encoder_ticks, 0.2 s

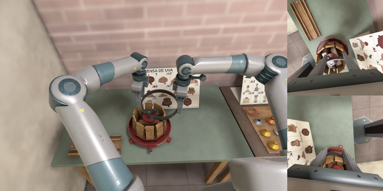R joints 109 17 -94 97 109 -91 12, 557 -16 266, -2 -3 -100, -92 39 1, 65. L joints 124 29 -122 92 -62 77 119, 640 186 266, 2 1 -100, 92 -39 1, 65. Torso joints 651. Base. Camera 30 228 925, 70 -7 -71, -15 -99 -5
3289,2242,973,3155,3290,1016,2189,65,3455,2378,660,3096,1340,2919,3402,65,651,0,0,2048

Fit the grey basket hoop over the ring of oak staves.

3267,2160,968,3111,3264,1056,2219,64,3445,2439,640,3123,1320,2908,3372,64,651,0,0,2048
